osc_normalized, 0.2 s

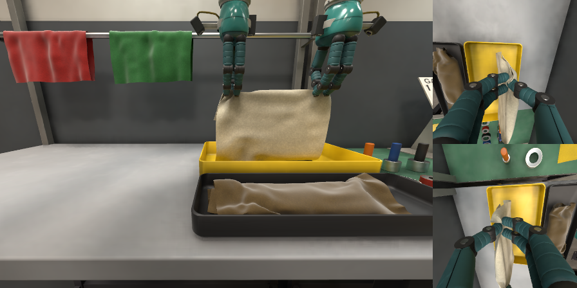R 555 -236 181, 16 1 -99, -99 0 -16, 0, tips 0 -12 145, 12 2 145, -12 1 147. L 555 -34 181, 16 0 -99, 99 -1 16, 0, tips 0 12 145, 12 -1 145, -12 -1 147. Base. Head 0 13. Camera 193 0 135, 98 0 -22, 0 -100 0

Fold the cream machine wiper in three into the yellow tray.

[-0.080, -0.003, -0.070, 0.000, 0.056, 0.000, 0.99, 0.000, 0.000, 0.000, 0.000, 0.000, 0.000, 0.000, 0.000, 0.000, -0.080, 0.000, -0.070, 0.000, 0.058, 0.001, 1.00, 0.000, 0.000, 0.000, 0.000, 0.000, 0.000, 0.000, 0.000, 0.000, 0.000, 0.000, 0.000, 0.000, 0.000]
